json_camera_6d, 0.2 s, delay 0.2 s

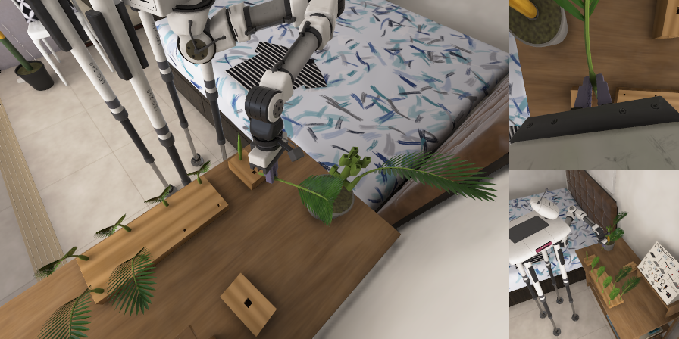R 47 18 640, 12 68 73, -54 66 -53, 11. Base. Camera 754, 2 -52 -85
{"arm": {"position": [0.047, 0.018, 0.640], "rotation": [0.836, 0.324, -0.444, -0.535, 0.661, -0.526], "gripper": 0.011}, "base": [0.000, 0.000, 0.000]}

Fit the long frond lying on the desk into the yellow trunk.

{"arm": {"position": [0.084, 0.019, 0.616], "rotation": [0.778, 0.087, -0.623, -0.453, 0.764, -0.459], "gripper": 0.000}, "base": [0.000, 0.000, 0.000]}
